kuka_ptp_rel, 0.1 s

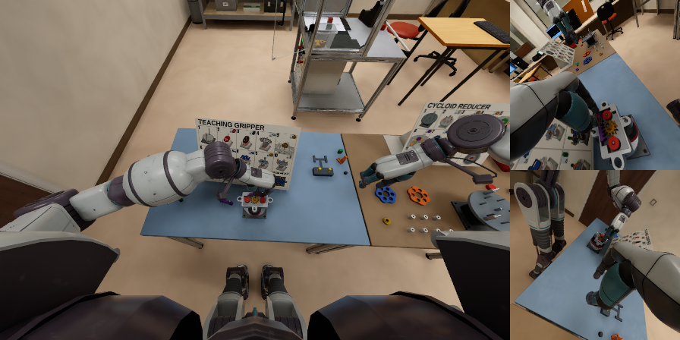R joints 68 96 -84 124 118 -56 -79, 344 -400 220, -1 0 -100, 0 100 0, 21, tips 22 29 154, 22 86 155, 9 54 93. L joints 40 44 -66 130 57 -59 -13, 355 -29 124, 0 -7 -100, -9 99 -7, 0, tips 22 -45 153, 25 -71 155, 9 -56 79. Torso joints 565. Base. Head 0 60. Camera 99 0 748, 50 0 -87, 0 -100 0

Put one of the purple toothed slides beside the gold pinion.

R: GRIP(21.1)
L: PTP_REL {A1 -0.10, A2 -0.03, A3 -0.07, A4 -0.15, A5 -0.09, A6 0.13, A7 -0.11}
